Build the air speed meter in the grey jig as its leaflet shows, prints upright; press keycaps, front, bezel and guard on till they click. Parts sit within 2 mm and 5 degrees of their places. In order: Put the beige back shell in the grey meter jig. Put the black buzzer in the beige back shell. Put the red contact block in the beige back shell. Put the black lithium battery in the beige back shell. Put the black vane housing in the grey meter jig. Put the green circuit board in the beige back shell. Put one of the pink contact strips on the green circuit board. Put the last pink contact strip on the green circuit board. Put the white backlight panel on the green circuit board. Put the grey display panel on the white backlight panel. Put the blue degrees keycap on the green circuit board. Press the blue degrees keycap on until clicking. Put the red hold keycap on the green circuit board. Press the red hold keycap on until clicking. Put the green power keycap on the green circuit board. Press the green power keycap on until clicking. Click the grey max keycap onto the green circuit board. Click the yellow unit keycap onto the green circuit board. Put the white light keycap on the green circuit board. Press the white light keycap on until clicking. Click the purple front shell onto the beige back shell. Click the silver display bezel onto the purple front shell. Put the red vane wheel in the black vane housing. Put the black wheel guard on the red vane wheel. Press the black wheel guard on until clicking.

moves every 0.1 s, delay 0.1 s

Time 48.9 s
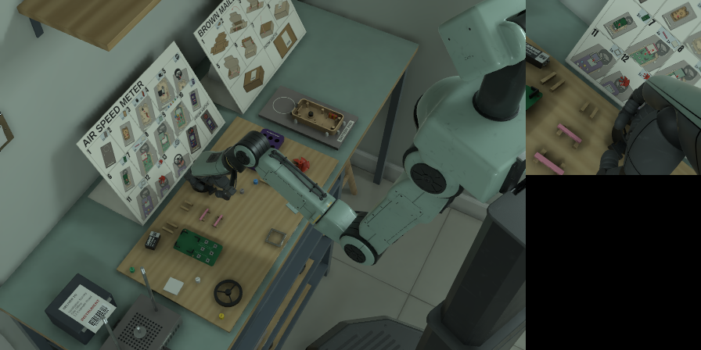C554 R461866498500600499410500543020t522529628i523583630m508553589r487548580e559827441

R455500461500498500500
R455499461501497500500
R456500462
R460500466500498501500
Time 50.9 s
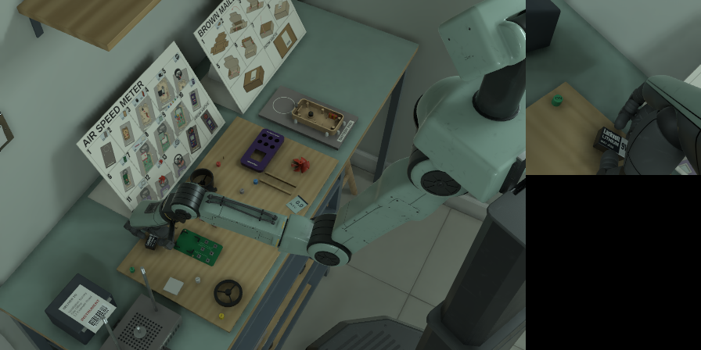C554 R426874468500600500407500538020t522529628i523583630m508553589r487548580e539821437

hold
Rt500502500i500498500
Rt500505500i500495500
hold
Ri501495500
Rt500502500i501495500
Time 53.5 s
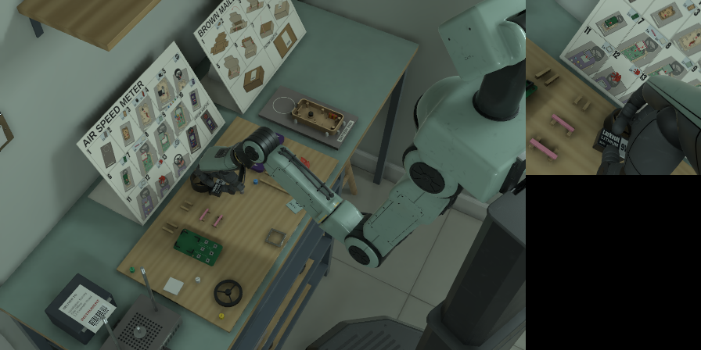C554 R471863505499600500411499545010t522535629i524574631m508554576r486552567e562828440

R546500539500503499500
R546500538500502499500
R546500538500503499500
R546500538
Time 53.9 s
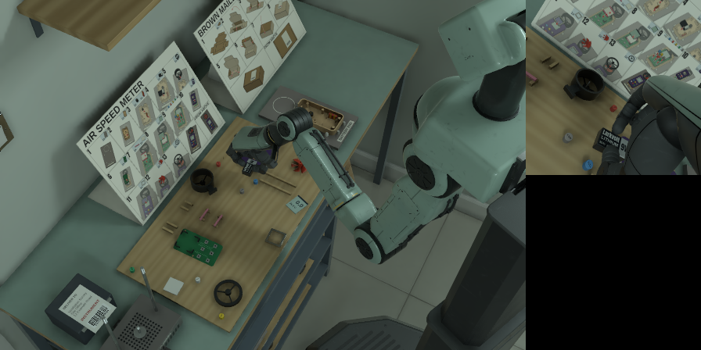C554 R492863522499600499412500548010t522535629i524574631m508554576r486552567e567828442

R546500538501502499500
R546500539501503499500
R545500538500503499500
R545500538500503499500
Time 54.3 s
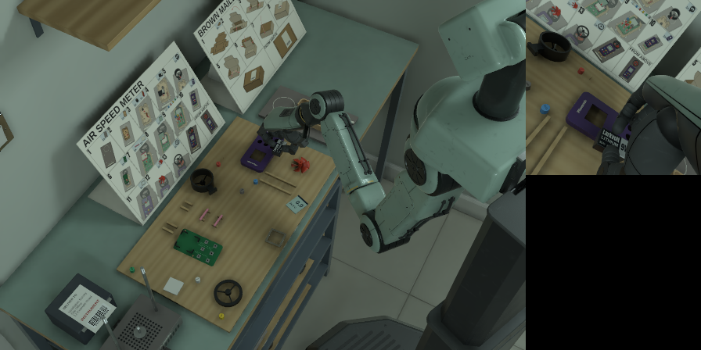C554 R513863539499600500414500552010t522535629i524574631m508554576r486552567e571828448

R545500538500503500500
R545500537500502500500
R545499537501502499500
R542500535501503499500
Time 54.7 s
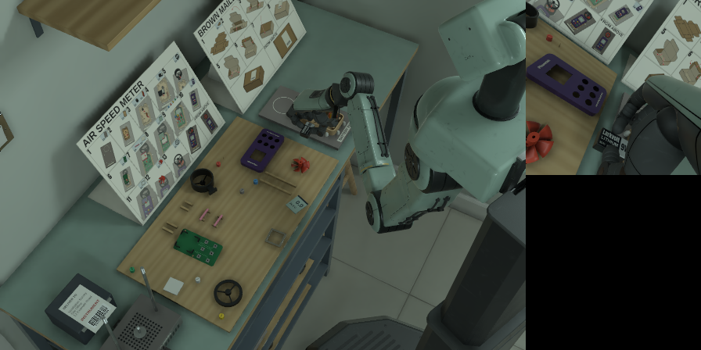C554 R533863555499600499416499555010t522535629i524574631m508554576r486552567e574825459

R534504528
R524507520500501499500
R512508510
R503508502
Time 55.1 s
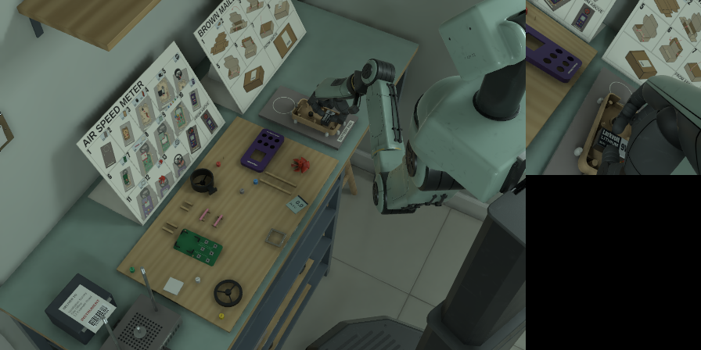C554 R547865567499600499418500557010t522535629i524574631m508554576r486552567e578821468

R500505500
hold
R499500500501501500500
hold
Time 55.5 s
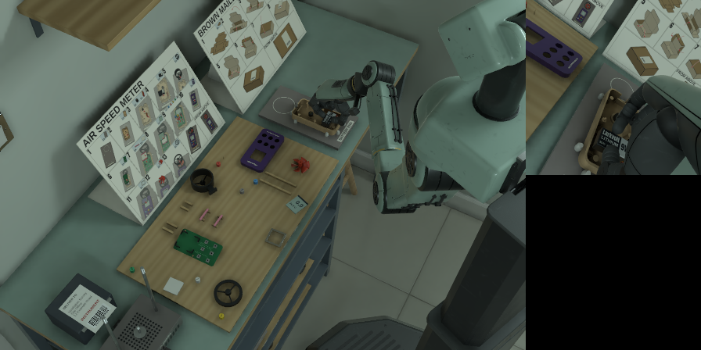C554 R547867567500600500418500557010t522535629i524574631m508554576r486552567e579821469

R500500499
hold
hold
R500501501497498502500
R500503501494497503500
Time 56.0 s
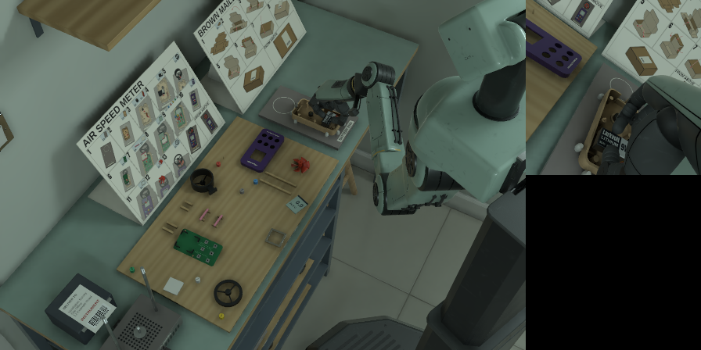C554 R547867567500600500418500557010t522535629i524574631m508554576r486552567e579821468

R500504501496498502500
R500504500
R500502501
R500501501500500500500
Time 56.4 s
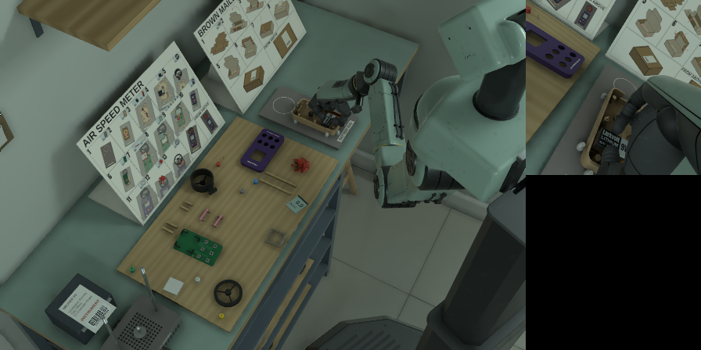C554 R547869567497600495416500555010t522535629i524574631m508554576r486552567e579819472

hold
R501501501
hold
R500501500
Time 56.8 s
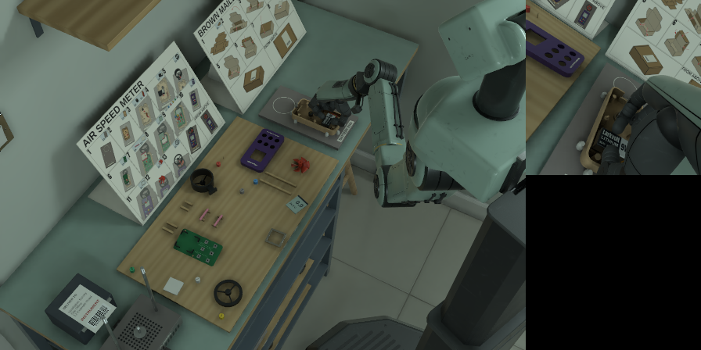C554 R547869567497600494416500555010t522535629i524574631m508554576r486552567e579819472

hold
R499500500
R499500500
R500500499
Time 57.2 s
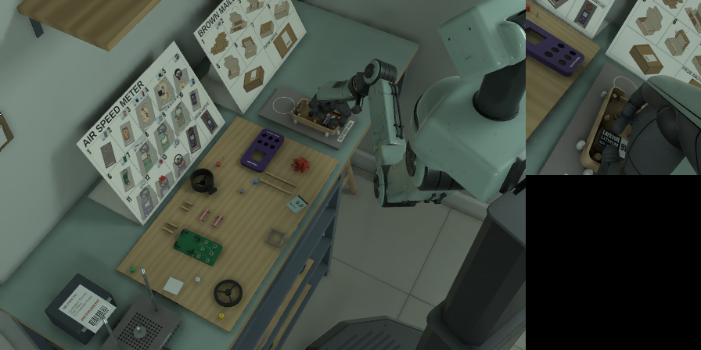C554 R547870567497600494416500555010t522535629i524574631m508554576r486552567e579819472

R500501499
R500502500
hold
hold
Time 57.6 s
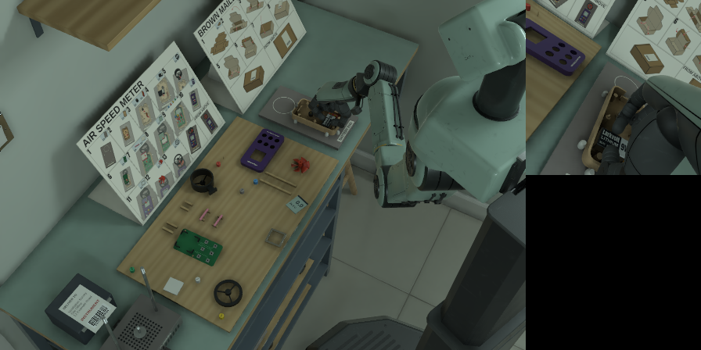C554 R547870567497600494416500555010t522535629i524574631m508554576r486552567e579819472

hold
Rt500503499i501496499
Rt500501500i500499500
Rt500499500i500501500
hold
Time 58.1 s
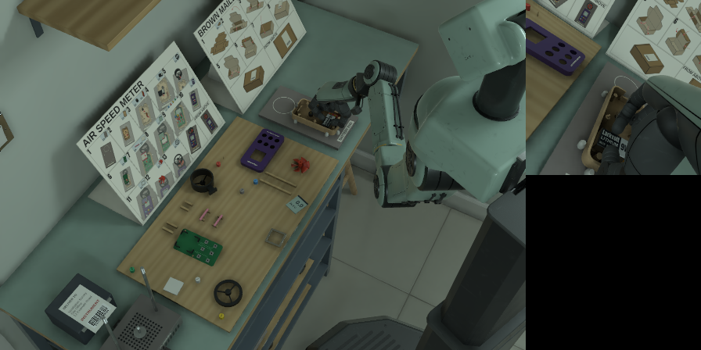C554 R547870567497600494416500555010t522535629i524574632m508554576r486552567e579819472

Rt500498500i500502500
Rt500496500i499506500m500499505r500498505
Ri499506499m500500507r500499506
Rm500500507r500499506
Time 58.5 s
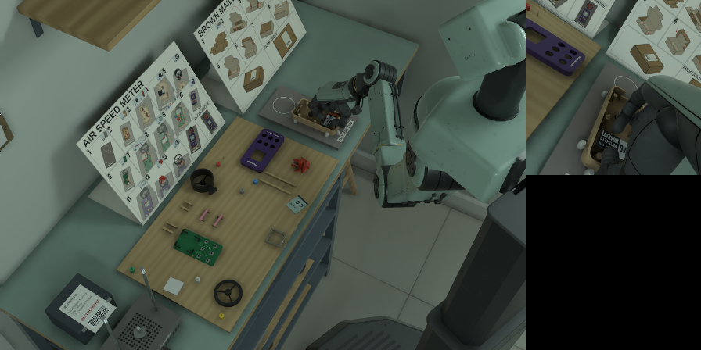C554 R547870567497600495416500555014t522533629i523577631m508553577r487551569e579819472

Rm500500507r500499506
Rm499499506r500498505
R500497500t500501500r500498504
R500493500m500500502r500499503
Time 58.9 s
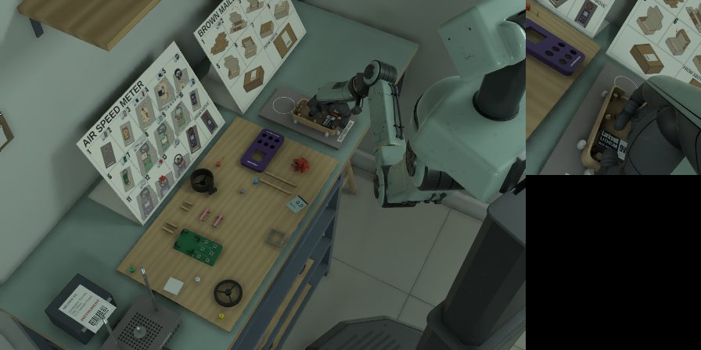C554 R547870567497600494416500555018t522530629i523582630m508553587r487549577e579819472

R501487501
R502480503m500500501
R502480504
hold
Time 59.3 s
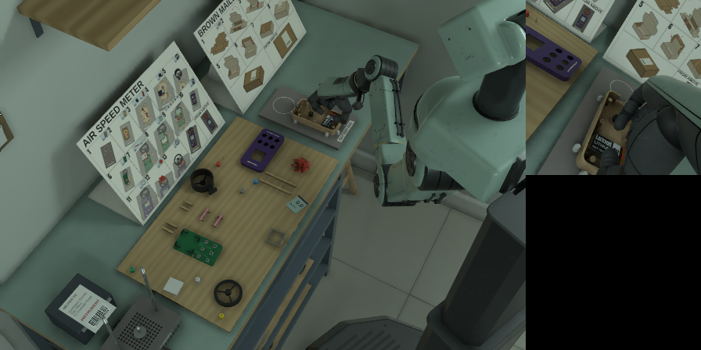C554 R547865568497600495416500555017t522531629i523582630m508553589r487548580e579819473

R501499501
hold
hold
Rt500499501i500501502m500500501
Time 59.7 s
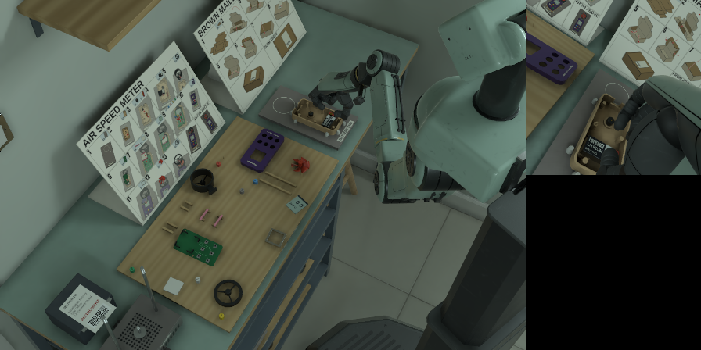C554 R548862568497600495416500555016t522531629i523582630m508552589r487548580e579818474

Rt500492509i499510512m500501511
Rt501478519i502525519m498517541
Rt501465517i503536514m499543554
Rt498466508i506529505m501568542
Rt497480500i507515500m502548518
